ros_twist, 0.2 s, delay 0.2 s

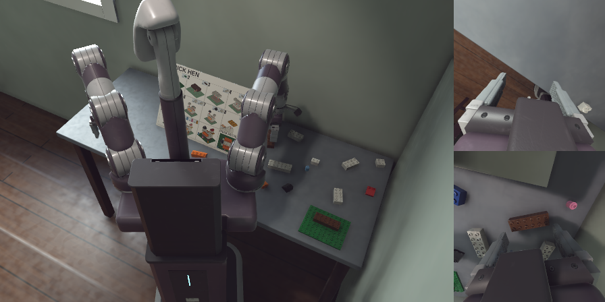R 446 -333 62, -1 0 -100, 99 -13 -1, 94. L 393 359 99, 0 0 -100, 0 -100 0, 94. Base. Camera -713 -119 1252, 66 -1 -75, -1 -100 0

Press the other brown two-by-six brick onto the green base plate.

right_twist: {linear: {x: 0.000, y: 0.000, z: 0.000}, angular: {x: 0.00, y: 0.00, z: 0.00}}
right_gripper: {position: 0.094}
left_twist: {linear: {x: 0.000, y: 0.000, z: 0.000}, angular: {x: 0.00, y: 0.00, z: 0.00}}
left_gripper: {position: 0.094}
cmd_vel: {linear: {x: 0.000, y: 0.000}, angular: {z: 0.00}}
